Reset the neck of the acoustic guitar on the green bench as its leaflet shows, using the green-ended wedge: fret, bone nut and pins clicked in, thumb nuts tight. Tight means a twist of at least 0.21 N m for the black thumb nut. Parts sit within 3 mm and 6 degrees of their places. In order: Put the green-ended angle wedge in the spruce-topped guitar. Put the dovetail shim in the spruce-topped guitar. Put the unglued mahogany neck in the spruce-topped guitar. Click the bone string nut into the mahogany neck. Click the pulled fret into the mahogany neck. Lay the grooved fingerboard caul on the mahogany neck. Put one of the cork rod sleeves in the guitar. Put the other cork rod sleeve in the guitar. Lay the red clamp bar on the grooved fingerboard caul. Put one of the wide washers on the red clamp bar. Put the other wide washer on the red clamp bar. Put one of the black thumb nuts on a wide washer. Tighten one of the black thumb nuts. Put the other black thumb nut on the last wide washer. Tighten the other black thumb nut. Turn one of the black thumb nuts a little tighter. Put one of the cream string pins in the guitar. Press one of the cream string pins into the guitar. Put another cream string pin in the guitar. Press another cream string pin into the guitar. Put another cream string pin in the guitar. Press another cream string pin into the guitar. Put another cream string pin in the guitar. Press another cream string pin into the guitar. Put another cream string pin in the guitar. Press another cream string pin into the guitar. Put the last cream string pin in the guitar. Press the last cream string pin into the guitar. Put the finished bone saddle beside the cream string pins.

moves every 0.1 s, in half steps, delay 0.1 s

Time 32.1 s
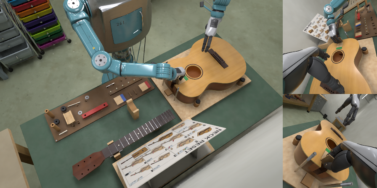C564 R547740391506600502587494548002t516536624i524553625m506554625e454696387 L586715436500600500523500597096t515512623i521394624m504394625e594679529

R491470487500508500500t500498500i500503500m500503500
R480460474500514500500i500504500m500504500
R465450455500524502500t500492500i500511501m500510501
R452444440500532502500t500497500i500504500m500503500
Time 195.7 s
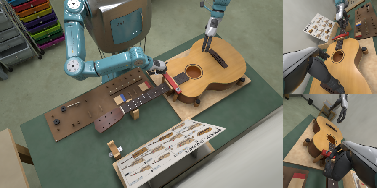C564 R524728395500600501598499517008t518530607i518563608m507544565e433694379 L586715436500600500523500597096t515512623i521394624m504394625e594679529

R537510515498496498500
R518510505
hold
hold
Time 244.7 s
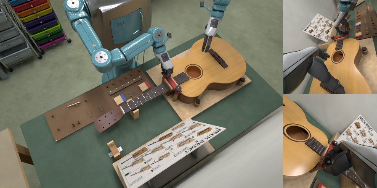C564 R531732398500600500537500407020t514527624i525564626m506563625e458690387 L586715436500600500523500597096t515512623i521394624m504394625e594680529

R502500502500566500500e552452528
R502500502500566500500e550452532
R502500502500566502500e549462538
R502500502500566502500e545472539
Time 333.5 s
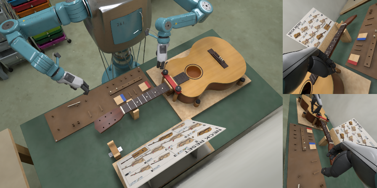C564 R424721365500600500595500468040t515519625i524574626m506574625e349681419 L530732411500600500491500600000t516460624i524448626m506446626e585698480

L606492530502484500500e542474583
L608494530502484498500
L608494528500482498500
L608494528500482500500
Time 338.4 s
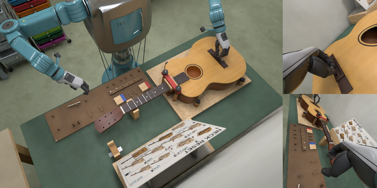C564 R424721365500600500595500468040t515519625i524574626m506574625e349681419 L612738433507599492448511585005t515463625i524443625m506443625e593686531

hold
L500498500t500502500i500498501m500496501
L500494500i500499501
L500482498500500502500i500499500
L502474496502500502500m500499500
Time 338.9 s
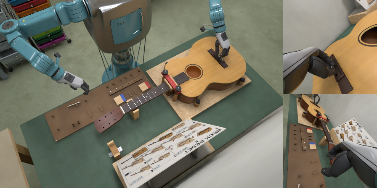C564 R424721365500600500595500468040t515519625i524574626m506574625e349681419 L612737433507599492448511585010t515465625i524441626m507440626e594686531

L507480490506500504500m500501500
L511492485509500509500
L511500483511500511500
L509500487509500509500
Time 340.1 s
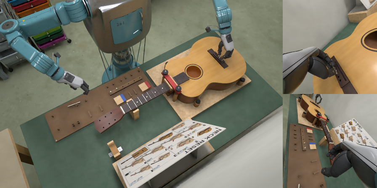C564 R423721365500600499595500468040t515519625i524574626m506574625e349681419 L614736429499600500448500585010t514466625i524441625m507441626e595688523

L500518500
Lt502499500
hold
Lt502498500
hold
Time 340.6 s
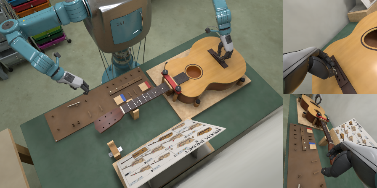C564 R423721365500600499595500468040t515519625i524574626m506574625e349681419 L614737429499600500448500585010t514466625i524441625m507441625e595688523

Lm500500499
L500510500t502498499
L500496500
L494480498500502500500m500499500
L469470492500506500500m500499501
L439470486500512500500t499502501i500499500e503490492
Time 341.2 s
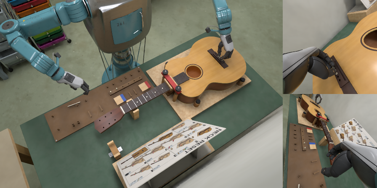C564 R424721365500600500595500468040t515519625i524574626m506574625e349681419 L613735429499600500449499586008t516464624i524441625m507441625e595687523

L414480476500518500500e503494486
L402488473500520500500t499503501m500499500
L396490470500520500500
L394490472500520500500i500499500
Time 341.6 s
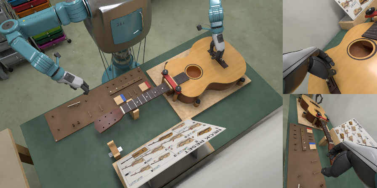C564 R424721365500600500595500468040t515519625i524574626m506574625e349681419 L594731424500600500460500592011t515467625i524440625m507440625e595687518

L394490472500522502500m500499500
L396490472500522502500t500501500i500498500m500499500
L396490472500520500500i500499500m500499500
L394490472500520500500t500502500i500499500m500498500e493506433
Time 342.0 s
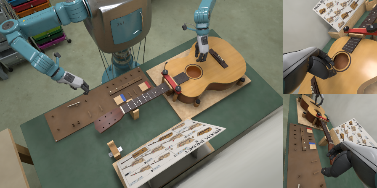C564 R424721365500600500595500468040t515519625i524574626m506574625e349681419 L572728419499600500474500597014t515467625i524439625m507439625e595690507

L394490470500522500500i500499500
L396490470500522500500
L396492472500522502500i500499500
L396490472500520502500
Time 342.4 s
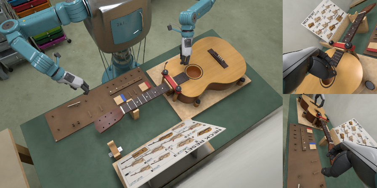C564 R424721365500600500595500468040t515519625i524574626m506574625e349681419 L552727413500600500488500599016t515469625i524438625m507437625e593691496

L396492472500520500500
L394498472500522500500e462502419
L396512472500522500500e457506425
L400524473500520500500e453516430
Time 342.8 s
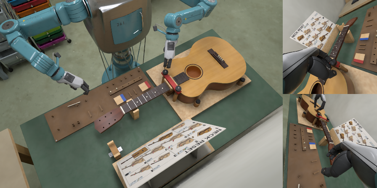C564 R424721365500600500595500468040t515519625i524574626m506574625e349681419 L527725407500600500506500600017t515469625i524437625m507437625e583693474

L404538475500518502500e448526438
L406544475500518502500e446528446
L406548475500520500500e443528450
L406548475498520500500e439528451
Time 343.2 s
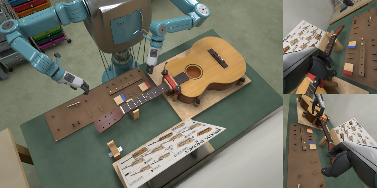C564 R424721365500600499595500468040t515519625i524574626m506574625e349681419 L506733402500600501519499598017t515469625i524437625m507437625e571699462

L406550475498518500500e437528457
L406548475498518502500e433526461
L406548475500520502500
L408548475500520500500
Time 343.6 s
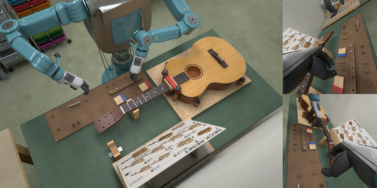C564 R424721365500600499595500468040t515519625i524574626m506574625e349681419 L486744397500600501533499594017t515469625i524437625m507437625e556704453

L410546475498518500500
L416542476498516502500
L433536483500514502500
L453524487498510500500
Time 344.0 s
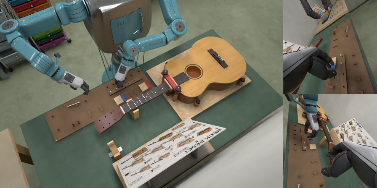C564 R423721365500600500595500468040t515519625i524574626m506574625e349681419 L467753392500600501545499589017t515469625i524437625m507437625e541708448

L476514492
hold
hold
hold
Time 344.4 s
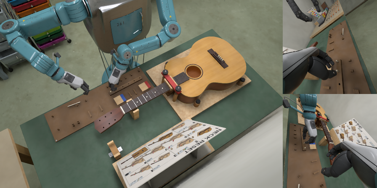C564 R424721365500600500595500468040t515519625i524574626m506574625e349681419 L463756390500600500548500588017t515469625i524437625m507437625e538708447

hold
hold
hold
L500518502
L500536502t500498500i500502500m500503500
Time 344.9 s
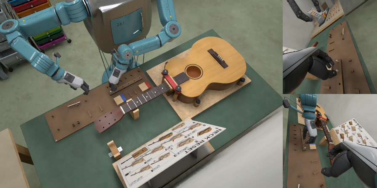C564 R424721365500600500595500468040t515519625i524574626m506574625e349681419 L463757390500600500548500588017t515469625i524437625m507437625e538709448

L500540502t500495499i500501500m500502500e500512506
L500532500t500498500i500502500m500502500
L502518500
hold
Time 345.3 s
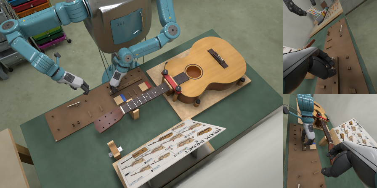C564 R424721365500600500595500468040t515519625i524574626m506574625e349681419 L463764391500600500548500588012t515466625i524439625m507439625e538711449

L500500500i500501500
Lt500497500i500502500m500503500
Lt500498500i500501500m500501500
Lt501495498i500502499m500502499
Lt500497500i500502500m500502500
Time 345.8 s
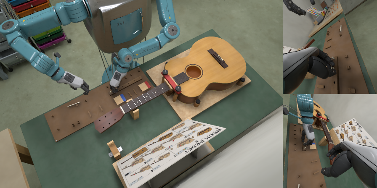C564 R424721365500600500595500468040t515519625i524574626m506574625e349681419 L463764391500600500548500588007t515463624i524441625m507441625e538711449

Lt500497499i500501500m500501500
Lt500497500m500502500
Lt499500500i500501500
Lt500499500
Lt500498499m500502499
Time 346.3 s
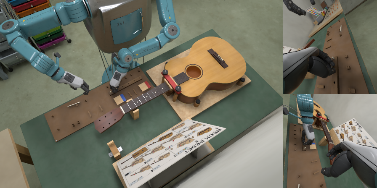C564 R424721365500600500595500468040t515519625i524574626m506574625e349681419 L463764391500600500548500588003t515461624i524442625m507443625e538711449

Lt500497500i500504500m500504500
L500498500i500504500
L500488500t500503501i500505500m500499501
L500478500t500501500i500501500m500501500
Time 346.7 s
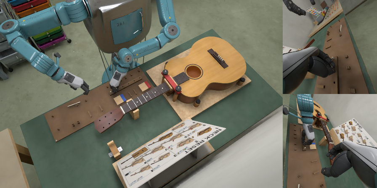C564 R424721365500600500595500468040t515519625i524574626m506574625e349681419 L463764391500600500548500588000t515461624i524445626m507445626e538711448

L500470500t500496499m499502499
L500470500i499501499
L500482500
L500494500m500502499
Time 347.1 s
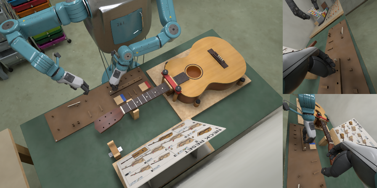C564 R424721365500600500595500468040t515519625i524574626m506574625e349681419 L463758391500600500548500588000t515460624i524445625m506446625e539709448

hold
hold
L520490505500496500500
L541478513500492500500
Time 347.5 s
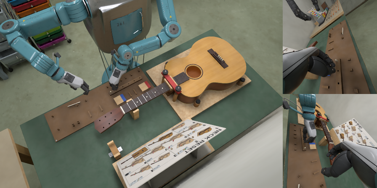C564 R423721365500600500595500468040t515519625i524574626m506574625e349681419 L463757391500600500547500588000t515460624i524446625m506446625e540709448

L567470521500488500500
L584466526502484502500
L594464529502480500500e582484534
L598462531500480500500e580478536
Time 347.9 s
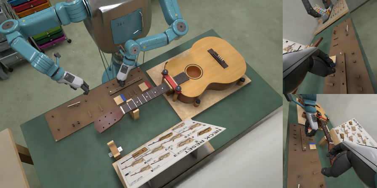C564 R424721365500600500595500468040t515519625i524574626m506574625e349681419 L478751395499600500538500592000t515460624i524446625m506446625e555707453

L598460531500480500500
L600462531502480500500
L600462529502480498500
L598462529502480498500
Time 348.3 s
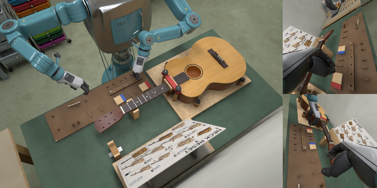C564 R424721365500600500595500468040t515519625i524574626m506574625e349681419 L499742402499600500524501597000t515460624i524446625m506446625e571703463

L598462531502480500500
L600464531502480500500e559470564
L602470531500478498500e555468568
L602476531500478498500
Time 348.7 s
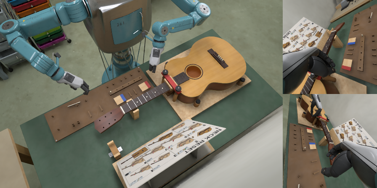C564 R424721365500600500595500468040t515519625i524574626m506574625e349681419 L520734408499600500509500600000t515460624i524446625m506446625e583697477

L602484531502480500500
L604490532502480500500
L604494532500478500500
L604496534500478500500
